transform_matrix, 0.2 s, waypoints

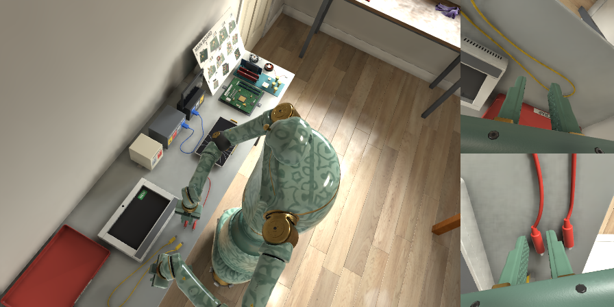R 379 115 21, 2 20 -98, -99 10 0, 23. L 457 383 141, 34 0 -94, 0 100 0, 29. Base. Camera 350 618 1525, -7 -51 -86, -98 -12 15
right matrix: -0.101 -0.995 0.017 0.379 -0.974 0.103 0.203 0.115 -0.204 0.005 -0.979 0.021; gripper: 0.023
left matrix: -0.941 -0.002 0.338 0.457 -0.001 1.000 0.003 0.383 -0.338 0.002 -0.941 0.141; gripper: 0.029
base: 0.000 0.000 0.000

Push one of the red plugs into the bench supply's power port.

right matrix: -0.116 -0.993 0.017 0.379 -0.971 0.117 0.211 0.117 -0.211 0.007 -0.977 0.014
left matrix: -0.939 -0.016 0.343 0.457 -0.014 1.000 0.008 0.383 -0.343 0.003 -0.939 0.141
